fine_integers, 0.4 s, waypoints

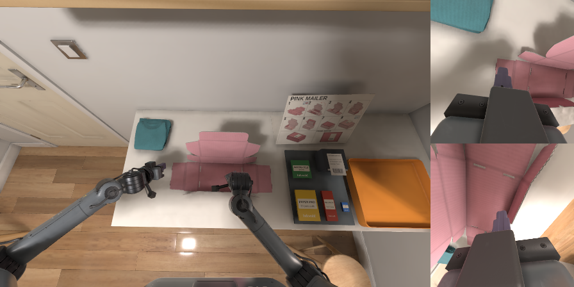R 325 -78 112, 9 5 -99, -90 -41 -10, 0. L 410 256 126, 49 -23 -84, -7 -97 22, 0. Base. Head 0 69. Camera 216 0 931, 36 0 -93, 0 -100 0
32462,-7821,11186,-25680,16492,-790,0,40996,25589,12604,28049,-91,7553,0,0,0,0,6,11993

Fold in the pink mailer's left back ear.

35459,-6317,11412,-28256,8799,-1621,0,46761,26181,11159,25757,356,4105,15,-5,0,0,13,11994
